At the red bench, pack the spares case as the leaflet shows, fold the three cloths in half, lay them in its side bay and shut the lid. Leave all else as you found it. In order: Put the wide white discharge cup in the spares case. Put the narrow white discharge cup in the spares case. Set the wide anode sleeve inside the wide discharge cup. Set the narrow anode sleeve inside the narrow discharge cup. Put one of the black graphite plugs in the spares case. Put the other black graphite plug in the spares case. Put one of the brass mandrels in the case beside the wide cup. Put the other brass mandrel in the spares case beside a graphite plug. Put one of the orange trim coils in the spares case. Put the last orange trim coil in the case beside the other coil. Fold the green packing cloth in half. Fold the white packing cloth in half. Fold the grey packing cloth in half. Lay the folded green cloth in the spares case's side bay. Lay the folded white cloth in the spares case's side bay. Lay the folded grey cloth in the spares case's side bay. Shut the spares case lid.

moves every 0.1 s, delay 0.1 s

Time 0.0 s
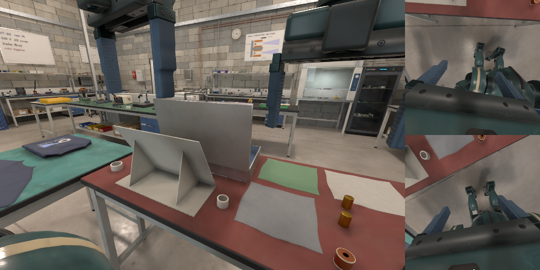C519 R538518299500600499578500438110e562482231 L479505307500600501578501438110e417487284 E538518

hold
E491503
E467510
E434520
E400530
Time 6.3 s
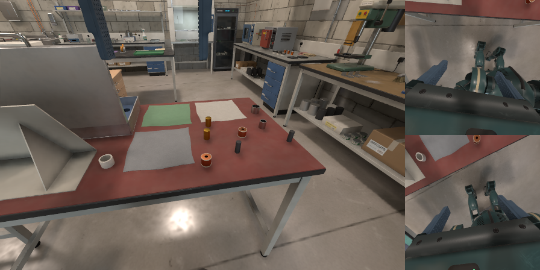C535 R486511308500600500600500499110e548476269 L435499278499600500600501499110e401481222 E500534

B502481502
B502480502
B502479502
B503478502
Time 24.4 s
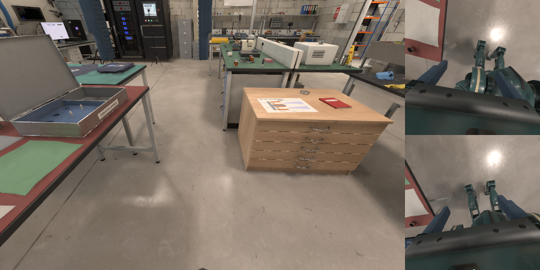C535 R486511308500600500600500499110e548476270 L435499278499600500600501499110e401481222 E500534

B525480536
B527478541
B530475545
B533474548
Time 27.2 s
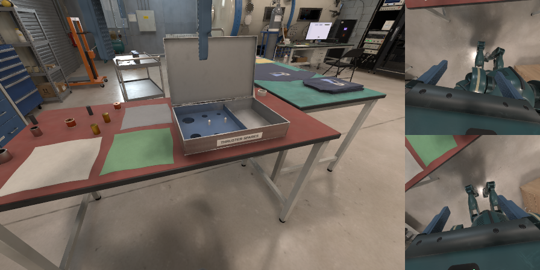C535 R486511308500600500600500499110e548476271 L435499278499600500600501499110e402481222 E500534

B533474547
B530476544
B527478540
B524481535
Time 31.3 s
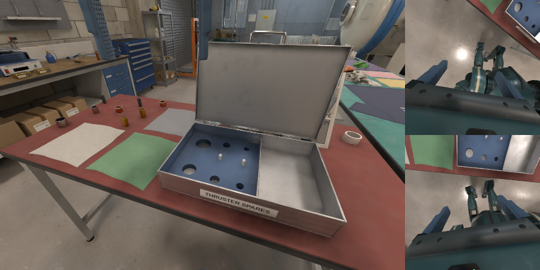C535 R486511308500600500600500499110e547476269 L435499278499600500600501499110e400481222 E500534

B510462526
B509463525
B509464523
B508466523
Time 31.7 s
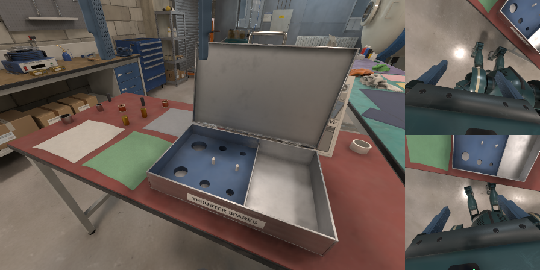C535 R486511308500600500600500499110e546476268 L435499278499600500600501499110e398481223 E500534

B508468522
B507470520
B507472519
B506475517
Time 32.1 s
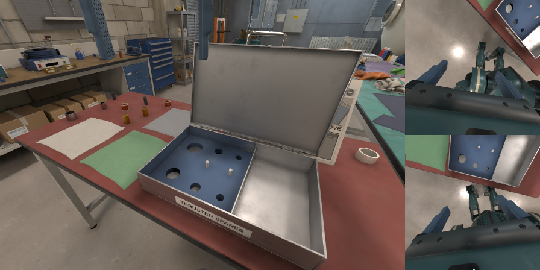C535 R486511308500600500600500499110e547476269 L435499278499600500600501499110e400481222 E500534

B506477515
B505479513
B504482512
B503485510
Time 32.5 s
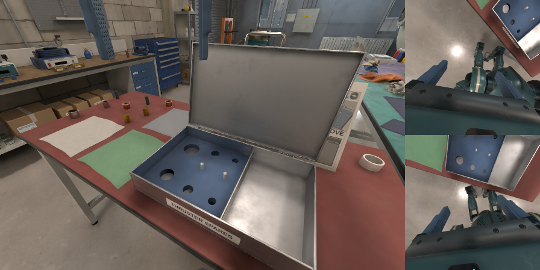C535 R486511308500600500600500499110e547476268 L435499278499600500600501499110e399481222 E500534

B503488508
B502491506
B502494504
hold
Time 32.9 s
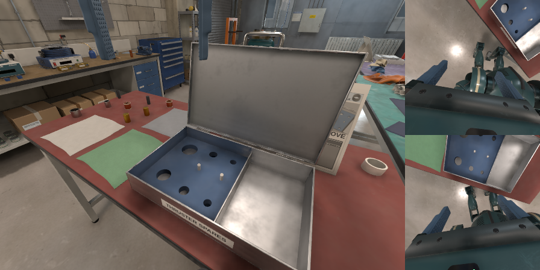C535 R486511308500600499600500499110e547476268 L435499278499600500600501499110e400481222 E500534

hold
hold
hold
hold
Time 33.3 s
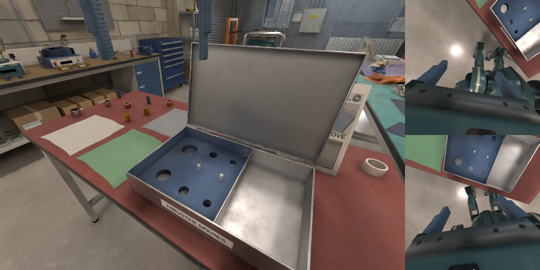C535 R486511308500600500600500499110e547476269 L435499278499600500600501499110e400481222 E500534

hold
E488501
E461504
E429506
E404509
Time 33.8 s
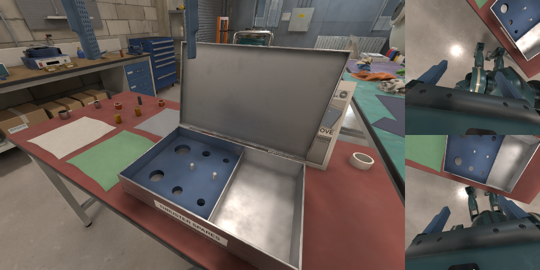C536 R477511306500600500599500511110e542475274 L429499270499600500599501511110e402480210 E493535

E397509
E411508
E441505
hold
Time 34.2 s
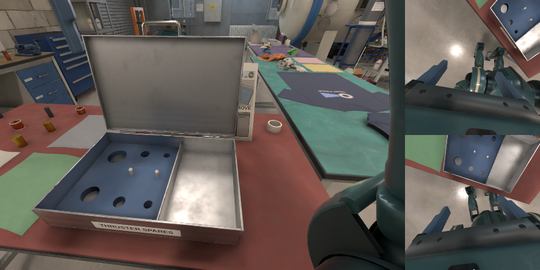C538 R449510291500600500588500548110e522475287 L419498240499600500588501548110e416480174 E471537

hold
hold
hold
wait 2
R509501506500502501500
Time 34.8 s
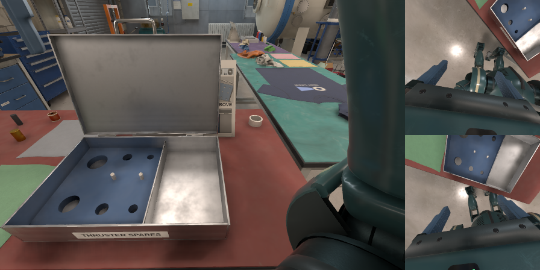C538 R447510289501600500586500552110e519475287 L419498237499600500586501551110e418480171 E468537

R519503513501505503500
R530504521501507505500
R535504525501509506500e547499524
R537504527502509506500e549505530
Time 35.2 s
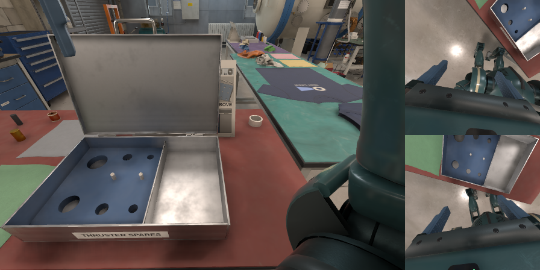C538 R456512295496600501589504545110e535473294 L419498237499600500586501551110e418480171 E468537

R537505527502509506500e547508526
R538505526502509506500e546512524
R538505526501510506500e545518525
R537505527501510506500e543520523
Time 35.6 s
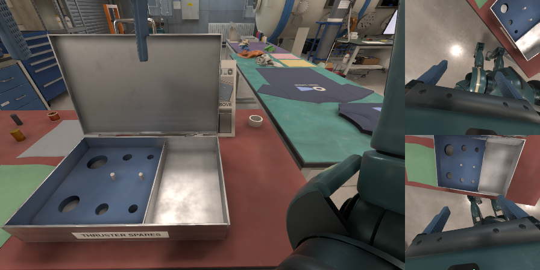C538 R470513305488599505593510534110e550476302 L419498237499600500586501551110e418480171 E468537

R537505527502509505500e542520516
R538504526502509505500e541524515
R538504526502509505500
R538505527501510506500
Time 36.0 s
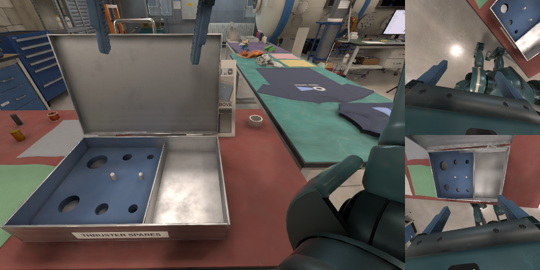C538 R488515317479597510596519520110e573488311 L419498237499600500586501551110e418480171 E468537

R537505527501509506500
R537505526502509505500e534530506
R538505527502509505500
R538505527502510506500
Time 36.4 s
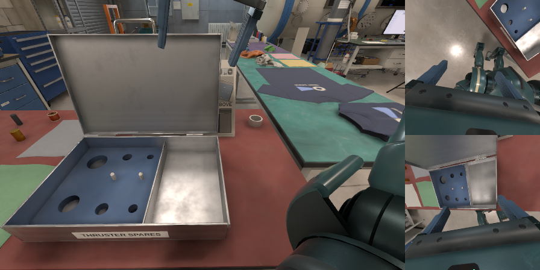C538 R504518328472595515596527507110e588500313 L419498237499600500586501551110e418480171 E468537

R537505527502510506500
R535506528501509505500
R534507529501509505500
R533509531500508508500
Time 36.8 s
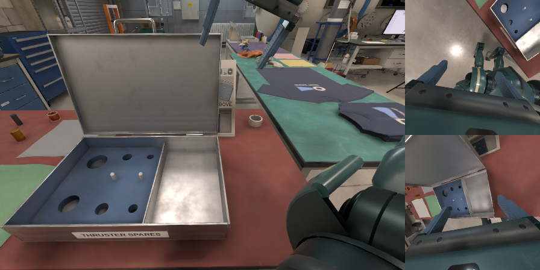C538 R519520340467592521593535495110e599513313 L419498237499600500586501551110e418480171 E468537

R531510530499507510500
R529510531497506512500
R527510532496505514500
R527512533496504515500
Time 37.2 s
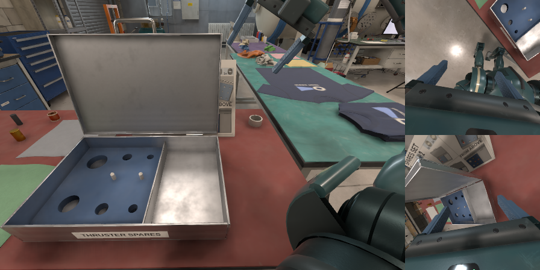C538 R532524353454586523586549484110e607528310 L419498237499600500586501551110e418480171 E468537

R526513533496504514500
R525513534496504514500
R523513534496505515500
R520514535496505515500
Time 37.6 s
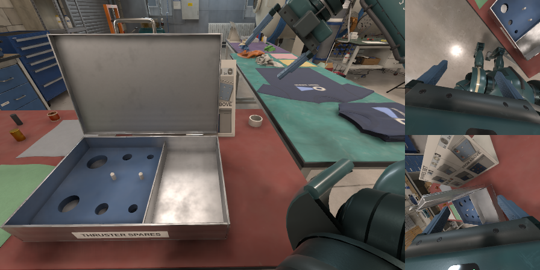C538 R543529367438576521572565477110e610537308 L419498237499600500586501551110e418480171 E468537

R514514536497504514500
R505514537498503512500
R496514538498502511500
R488515538499501510500
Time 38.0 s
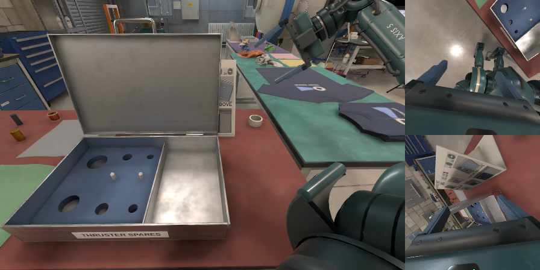C538 R548535383425563521556577470110e609537309 L419498237499600500586501551110e418480171 E468537

R484515537499501509500
R486512530499501507500e486487514
R490507520500501504500
R495502510
